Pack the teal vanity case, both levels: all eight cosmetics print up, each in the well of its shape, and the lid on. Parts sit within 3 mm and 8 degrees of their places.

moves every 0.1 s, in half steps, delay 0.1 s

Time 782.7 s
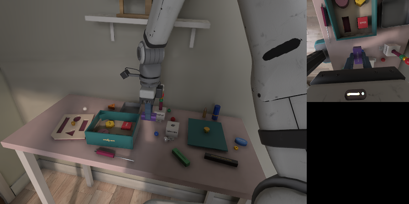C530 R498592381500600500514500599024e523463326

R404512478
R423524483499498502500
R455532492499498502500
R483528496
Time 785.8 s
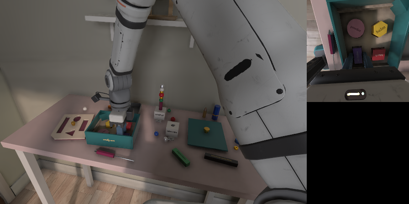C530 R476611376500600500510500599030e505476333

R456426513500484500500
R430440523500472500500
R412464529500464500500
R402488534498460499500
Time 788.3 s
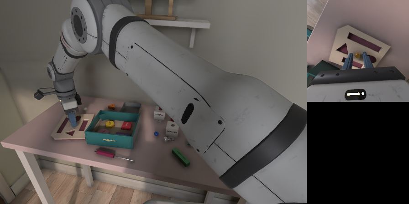C530 R421614394500600500443500582030e480510338

hold
hold
hold
R500500500500500500480
hold
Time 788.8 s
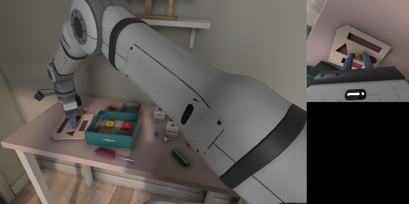C530 R421615394500600500443500582030e480511338

hold
hold
hold
hold
R500498500500500500495
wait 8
R501482498
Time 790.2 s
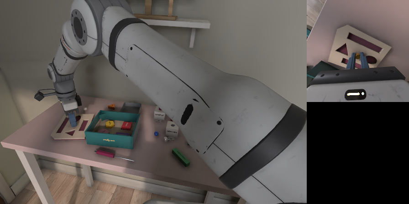C530 R421615394500600500443500582014e480511338

R501462498500504500500
R504434498500518500500
R510418498500536500500
R518418497500554500500
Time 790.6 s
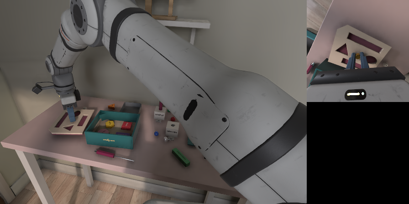C530 R422606394500600500450500587014e481506337

R527430496500564500500
R535444495498568499500
R543450494498568499500
R553460492498568499500
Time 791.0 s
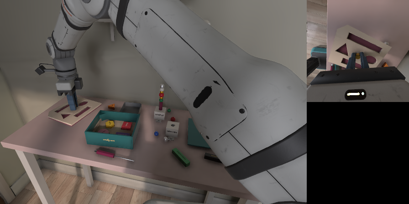C530 R428593393500600500493500600014e486494334

R559470491500568500500
R563482492500568500500
R564488491500568500500
R567494491498568499500
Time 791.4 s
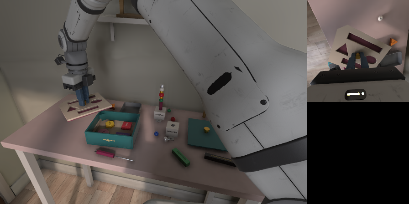C530 R438588392500600500535500594014e493484331

R567498491498568499500
R567504491500568500500
R567510491500566500500
R564524491500554500500
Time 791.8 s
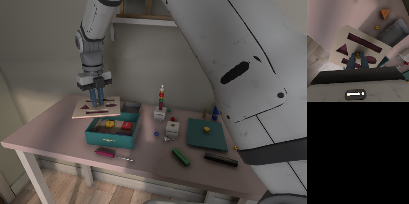C530 R454588390500600500579500562014e500477330

R558538493498540499500
R535540495498522499500
R513530497500508500500
R501516498
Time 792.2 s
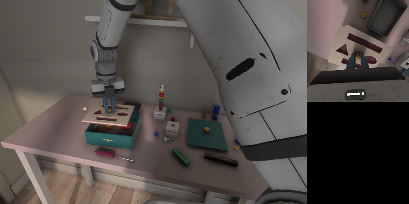C530 R463595389500600500591500541014e505475331

hold
R500500500
hold
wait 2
R507498495503500503500
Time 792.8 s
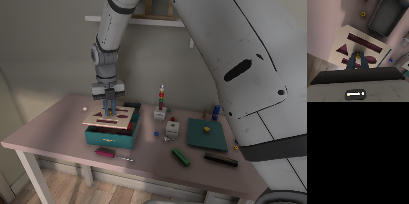C530 R463596388500600500591500541014e504476332

R512498489506500505500
R516498487511500506500
R517498486511500506500
R513498487506500505500
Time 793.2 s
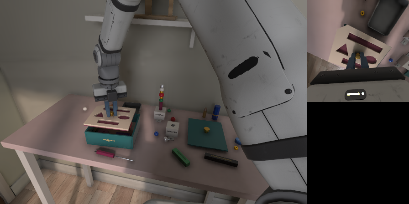C530 R465596387497600503591501541014e506473330

R509500492505500504500
R504506498
R501512498
R504512495
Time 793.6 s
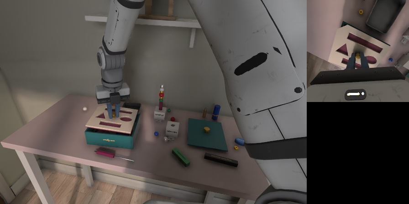C530 R467597385494599508591502541014e507471328

R506508492
R505508494498500499500
R501514498495500496500
R500528500491500492500
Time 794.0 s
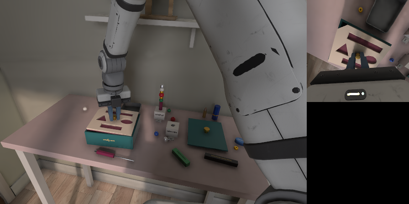C530 R468599384494600508591502541014e507471329

R499534502489500491500
R499532502491500492500
R497524500
hold
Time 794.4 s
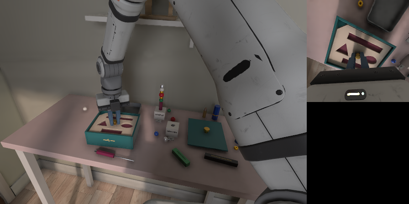C530 R468605385499600502591500541014e504477333

R500502500
hold
hold
R500500500500500500510
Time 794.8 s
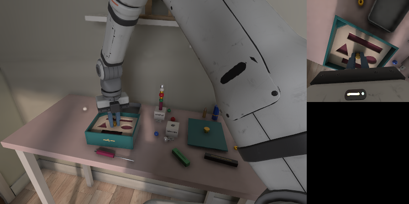C530 R467607385500600501591499541014e503479334

R500500500500500500509
hold
hold
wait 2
R500482500499500502524
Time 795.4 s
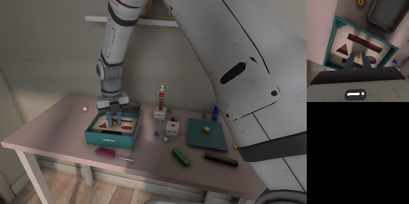C530 R467607385500600501591499541023e503479334

R499464504497498500500
R493452531500490500500
R483456561500478500500
R476472592500462500500
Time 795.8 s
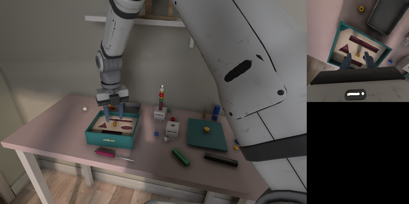C530 R466600389500600501589500545045e505477333

R472490606500450500500
R471504614500446500500
R471512614500444500500
R471518614500444500500
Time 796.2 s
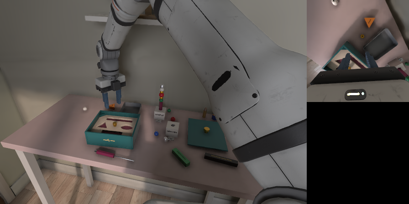C530 R461598410500600499569500573047e503488342

R471524611502446501500
R475538596503458500500
R480550574503470500500
R489548542502484501500
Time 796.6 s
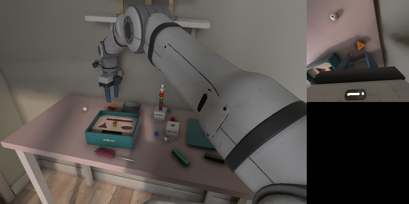C530 R456603430500600499542501591047e500513354

R494536516
R499516504
R497506500
hold
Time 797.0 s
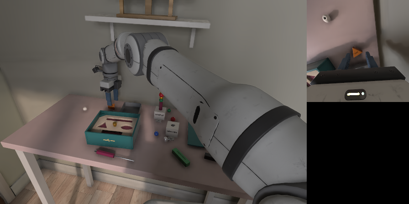C530 R454611435500600500536500593047e499528357

hold
hold
R500512500
R500522500
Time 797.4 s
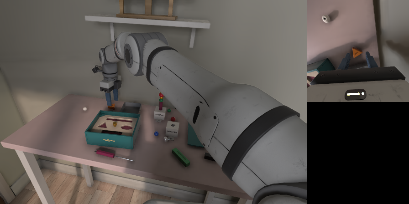C530 R454611435500600500536500593047e499528357

R500528500
R500522500
R500512500
hold
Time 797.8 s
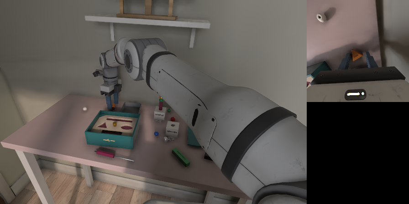C530 R454616435500600500536500593047e499531358

hold
R500500500500500500484
hold
hold
hold
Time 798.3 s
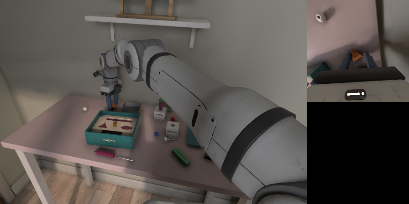C530 R454616435500600500536500593040e499532358

hold
R500498500500500500497
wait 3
R500484497
R501464493
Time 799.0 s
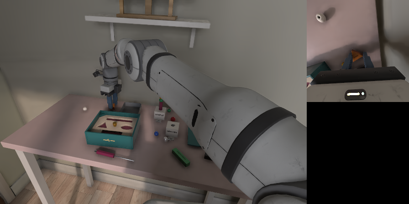C530 R454616435500600500536500593032e499532358

R500438472501496498500
R502426444501490498500
R502428416500486500500
R503442399500484500500
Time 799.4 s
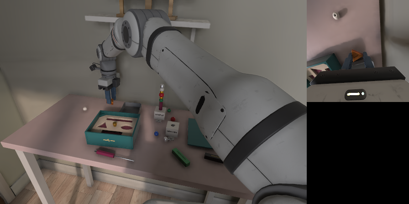C530 R454606430500600500533499594032e499515354

R504456392500482500500
R505462387498480499500
R504468384498480499500
R503476389498482499500
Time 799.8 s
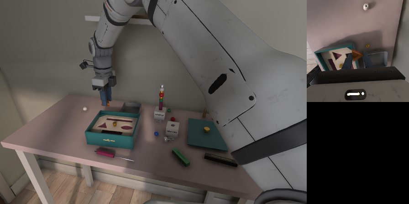C530 R455596408500600501521499598032e500490342

R502496403497486500500
R503516424497492500500
R501530457
R501530483
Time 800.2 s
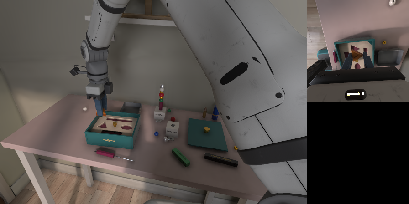C530 R456595387500600500511500599032e501477331

R501520498
hold
R500500500
R500500500
hold
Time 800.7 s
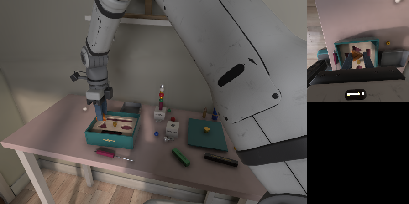C530 R456598386500600500511500599032e500479332

hold
hold
R500514500
R500528500
R500536500
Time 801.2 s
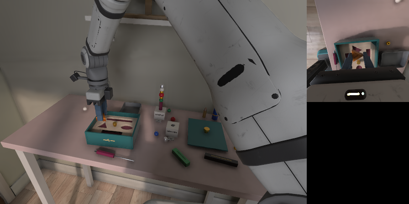C530 R456598387500600500511500599032e499479332

R500532500
R500524500
R500518500
R500510500
